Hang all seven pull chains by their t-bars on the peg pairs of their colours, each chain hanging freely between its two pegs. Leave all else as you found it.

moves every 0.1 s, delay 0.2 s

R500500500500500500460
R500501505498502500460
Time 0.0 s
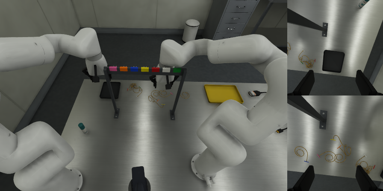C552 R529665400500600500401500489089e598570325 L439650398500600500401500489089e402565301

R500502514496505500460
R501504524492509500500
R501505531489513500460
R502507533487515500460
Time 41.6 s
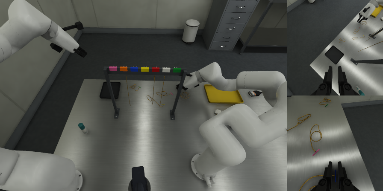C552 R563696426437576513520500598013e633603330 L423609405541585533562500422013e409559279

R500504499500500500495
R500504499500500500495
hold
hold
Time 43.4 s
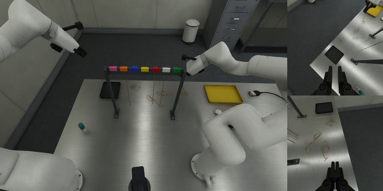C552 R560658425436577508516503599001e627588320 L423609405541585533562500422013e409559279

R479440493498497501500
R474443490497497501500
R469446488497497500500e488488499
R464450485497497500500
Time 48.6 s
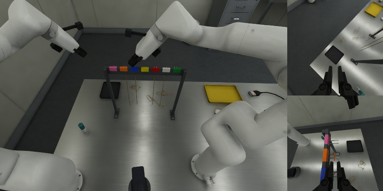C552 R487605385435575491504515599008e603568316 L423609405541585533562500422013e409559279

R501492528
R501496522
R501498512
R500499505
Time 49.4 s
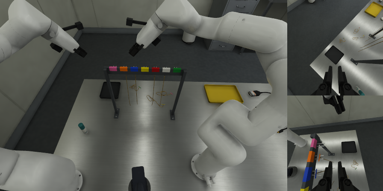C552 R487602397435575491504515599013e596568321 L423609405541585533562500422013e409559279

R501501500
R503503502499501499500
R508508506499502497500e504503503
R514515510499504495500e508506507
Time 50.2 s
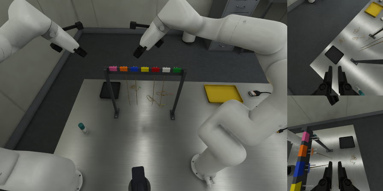C552 R494610402440580494512516598013e600571325 L423609405541585533562500422013e409559279

R532546524500512490500e524523518
R531550525500513490500e524527520
R530554525501514490500e524531521
R526556524502514491500e523534521
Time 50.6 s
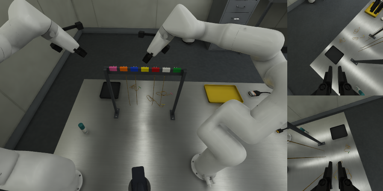C552 R506627411450587502529515594013e609579332 L423609405541585533562500422013e409559279

R521557521504513493500e522538521
R515555519505513495500e520540520
R508555516506513496500e518543519
R501551513507513498500e515544518
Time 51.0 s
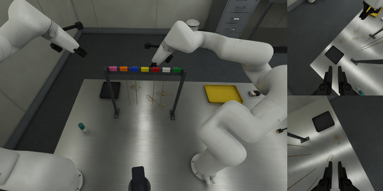C552 R515648420460591513547508588013e618594340 L423609405541585533562500422013e409559279

R494547509508511500500e512544516
R489541506509511503500e510544513
R484536501509509505500e507543511
R482529499508509506500e505540509
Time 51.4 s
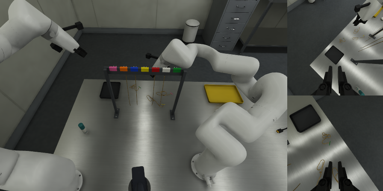C552 R514667424464589527560500580013e623611347 L423609405541585533562500422013e409559279

R480523497507507507500e502537508
R479518495507506507500e500533506
R480514494506505507500e500529504
R482509494505504507500e499524503
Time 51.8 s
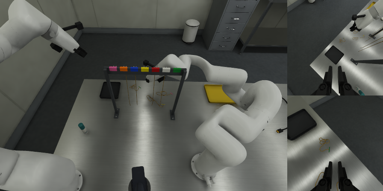C552 R507677423459583539568498573013e624626350 L423609405541585533562500422013e409559279

R487506496504503506500e499518502
R491504497503502504500e499512501
R494502497e499507501
hold
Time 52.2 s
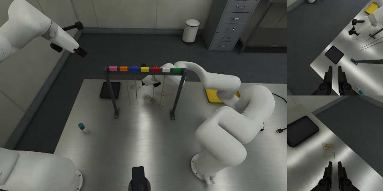C552 R501680421455577545571500570013e624633351 L423609405541585533562500422013e409559279

R500500500
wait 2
R492506509
R484513517
R477525522
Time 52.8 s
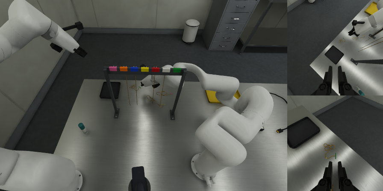C552 R500680421455577546571500570013e623634351 L423609405541585533562500422013e409559279

R479531523
R484533517e479520512
R490528510
R496520504
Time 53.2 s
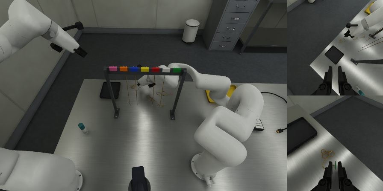C552 R493689429455577545571500570013e613639358 L423609405541585533562500422013e409559279

R498513502
R499507500
hold
R500503500500501500487
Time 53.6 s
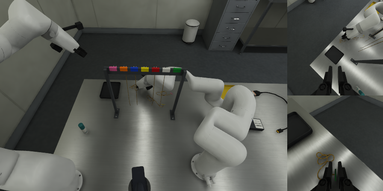C552 R491696431455577546571500570013e611643358 L423609405541585533562500422013e409559279

hold
R500504500
hold
hold
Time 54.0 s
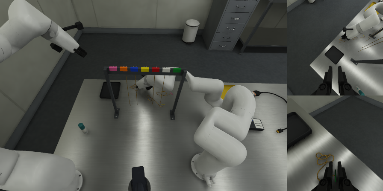C552 R491696432455576547572500570005e611643359 L423609405541585533562500422013e409559279

hold
hold
hold
hold
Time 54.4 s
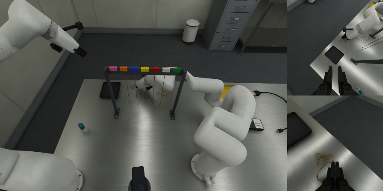C552 R491696432455576547572500570001e611643359 L423609405541585533562500422013e409559279

hold
R500495499499499500500
R500485499499498500500
R501471499499496501500e505489499
R501461501499495501500e506486498
R502454500499493501500e506484498
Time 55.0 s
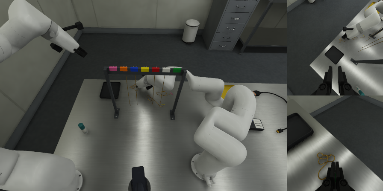C552 R491691431454576545570500571001e612640358 L423609405541585533562500422013e409559279

R501445500499492501500e505481498
R504440499499491501500e506480497
R504440498498491501500e504481497
R506439498498491501500e504482497
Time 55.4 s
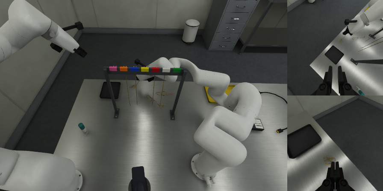C552 R491672431448576539563502578001e614634357 L423609405541585533562500422013e409559279

R507438496498490501500e502483497
R510439494498489501500e503484497
R511441492498489501500e502485497
R514443490498489501500e502486496
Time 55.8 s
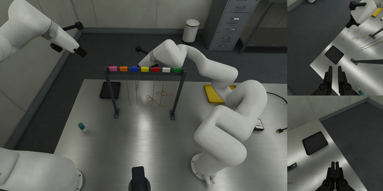C552 R494648429443576531552505585001e616627356 L423609405541585533562500422013e409559279

R517444486498489501500e503486496
R523447482497488501500e506488494
R526451477497488500500e508489492
R530457472497488500500e511492490
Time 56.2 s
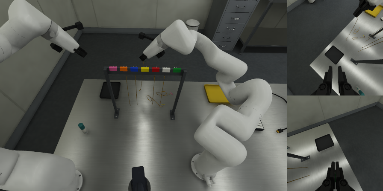C552 R500627424438576520539507592001e618622354 L423609405541585533562500422013e409559279

R532462467497488500500e514495488
R536469464497488500500e517499486
R538475462497488500500e519502484
R540481460497489500500e520506483
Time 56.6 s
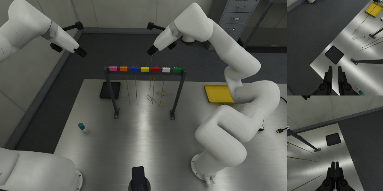C552 R512612412435576508524510597001e623620349 L423609405541585533562500422013e409559279

R540486461497489500500
R537492464497490500500
R532496470497492500500
R524500478498494499500
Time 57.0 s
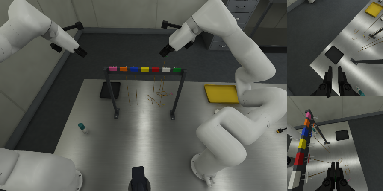C552 R527605397434575497510513599001e631623342 L423609405541585533562500422013e409559279

R517502485499496499500
R509503492499497499500
hold
R501500500
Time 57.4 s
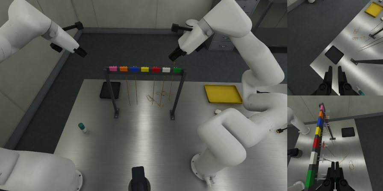C552 R534605390435576492504514599001e634625338 L423609405541585533562500422013e409559279

hold
hold
hold
hold
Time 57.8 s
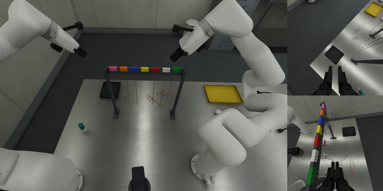C552 R535605390435576491503515599001e634625339 L423609405541585533562500422013e409559279

hold
hold
R499501493
R499502485e504508496
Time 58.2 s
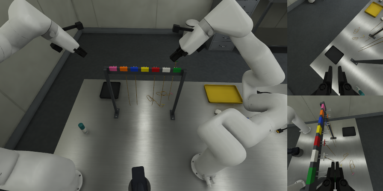C552 R535605390435576491503515599001e634625339 L423609405541585533562500422013e409559279

R499503479
R500504480
R500505482
R499507487
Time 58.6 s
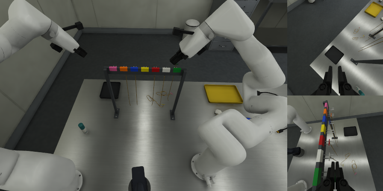C552 R534606383435576491504515599001e636628336 L423609405541585533562500422013e409559279

R499506492
R500504497500500500510
R500502500500500500503
hold
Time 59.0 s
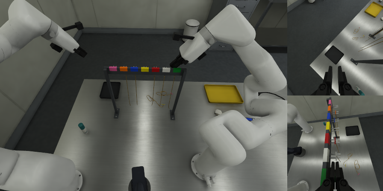C552 R534609380435576491504515599001e638630335 L423609405541585533562500422013e409559279

R500501500
hold
hold
hold
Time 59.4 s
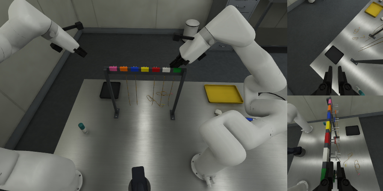C552 R534609380435576491503515599008e638630335 L423609405541585533562500422013e409559279

hold
hold
hold
hold
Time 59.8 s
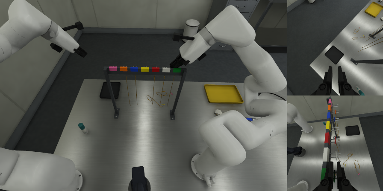C552 R534609380435576491503515599008e638630334 L423609405541585533562500422013e409559279

hold
hold
hold
hold
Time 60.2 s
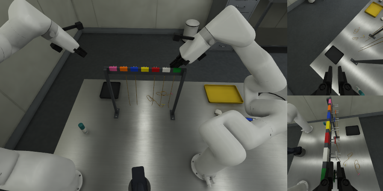C552 R534609380435576491503515599008e638630334 L423609405541585533562500422013e409559279

hold
hold
hold
hold
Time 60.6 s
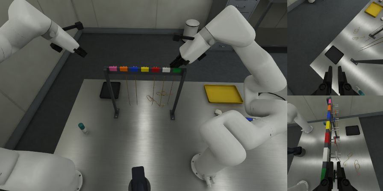C552 R534609380435576491503515599008e638630334 L423609405541585533562500422013e409559279

hold
hold
hold
hold
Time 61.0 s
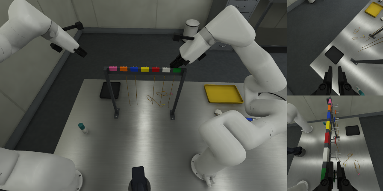C552 R534609380435576491503515599008e638630334 L423609405541585533562500422013e409559279

hold
hold
hold
hold
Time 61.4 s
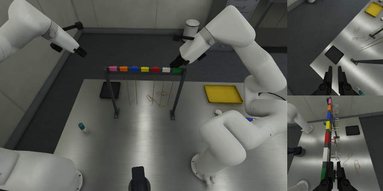C552 R534609380435576491503515599008e638630334 L423609405541585533562500422013e409559279

hold
hold
R500497500
R500493502
R500489509
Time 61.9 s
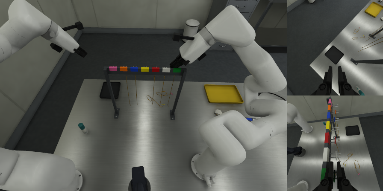C552 R534609380435576491503515599008e638630335 L423609405541585533562500422013e409559279

R501488519500500500505
R501488528
R501490532e487488515
R500493528
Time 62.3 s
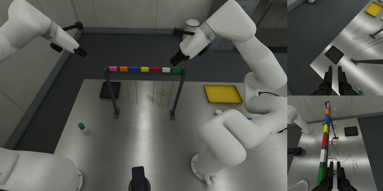C552 R535604386435576491503515599008e635625337 L423609405541585533562500422013e409559279

R501496522
R501497512
hold
hold
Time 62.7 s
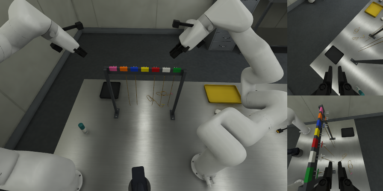C552 R535602395435576491503515599013e632622341 L423609405541585533562500422013e409559279

hold
R500501500
R501507505500503499500
R504522517500510497500
R510545533501519493500
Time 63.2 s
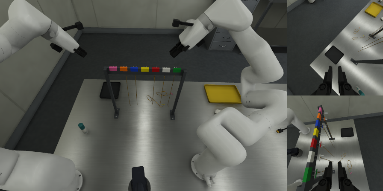C552 R535602395435576491504515599013e632622341 L423609405541585533562500422013e409559279

R520569546502528490500e520508475
R531587550504533489500e525509465
R542600545506535489500e528512455
R546605531508533491500e527515448
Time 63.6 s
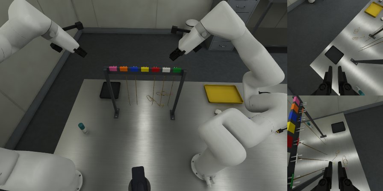C552 R540621408443582508531512594013e638625333 L423609405541585533562500422013e409559279

R542600511509529495500e525516443
R532589491510523500500e521516440
R518572476509517504500e515516442
R505552468508512507500e510513449
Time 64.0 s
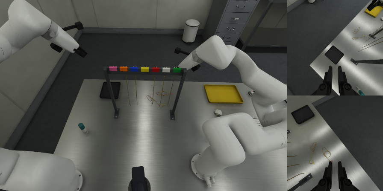C552 R556660419461585536567499574013e647630314 L423609405541585533562500422013e409559279

R497534469506508508500e505510459
R494519476504504506500e502507472
R495508487e501504486
R498502495501500501500e500501495
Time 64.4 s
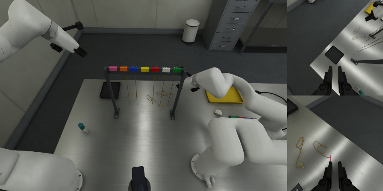C552 R558679408461578549577499563013e650634298 L423609405541585533562500422013e409559279

hold
hold
hold
R492506509500501500500
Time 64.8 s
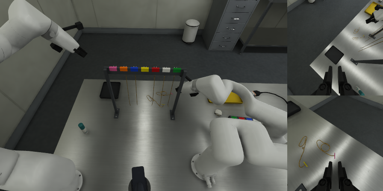C552 R557680406459577550578500563013e650634296 L423609405541585533562500422013e409559279

R484513518
R477524523
R480531524e493519537
R484533517
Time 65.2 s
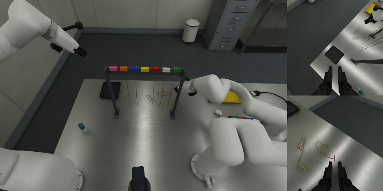C552 R554683410460576550578500562013e649636305 L423609405541585533562500422013e409559279

R490529511
R496520505
R498514501
hold
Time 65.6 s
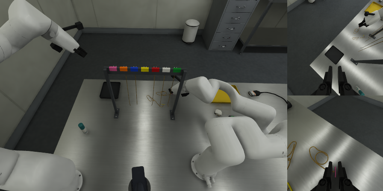C552 R548694416460577550578500562013e646643314 L423609405541585533562500422013e409559279

hold
hold
R500502499500500500494
R500503499500500500494
R500503500499500500494
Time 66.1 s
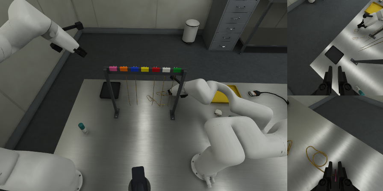C552 R548696416460576551578500562013e646643314 L423609405541585533562500422013e409559279

hold
R500503499499500500492
hold
hold
